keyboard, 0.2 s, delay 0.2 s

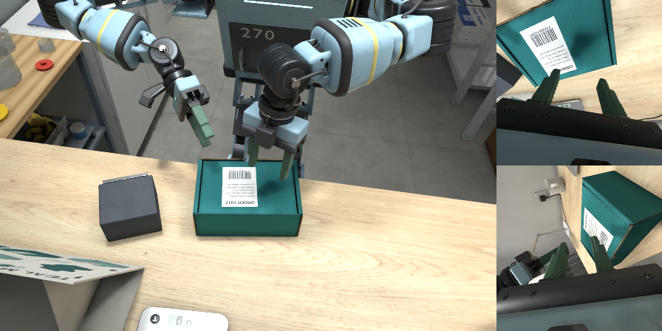R -76 594 589, 46 41 -79, -21 91 35, 36. L 55 580 496, -6 99 -15, 85 -3 -52, 60. Base. Camera 765, 2 76 65, 100 -3 0

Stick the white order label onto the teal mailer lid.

R> a20 r9 w1 z25 L> d14 r10 w3
